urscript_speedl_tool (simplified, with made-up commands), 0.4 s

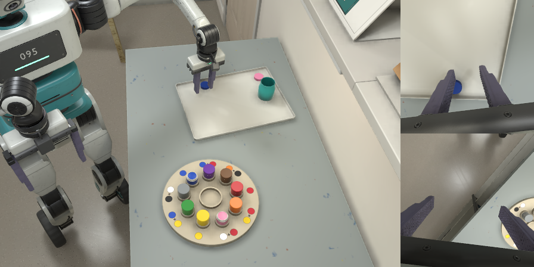R -351 809 539, 0 100 0, 79 0 62, 128. L 19 1049 1081, -5 99 9, -89 -1 -46, 48. Camera 1123, 0 78 63, 100 -1 0

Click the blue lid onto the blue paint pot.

right: speedl(in_tool([0.000, 0.000, 0.000, 0.00, 0.00, 0.00]), a=5)
right: rq_move(0)
left: speedl(in_tool([-0.132, -0.090, 0.079, 0.02, -0.24, 0.05]), a=5)
left: rq_move(160)
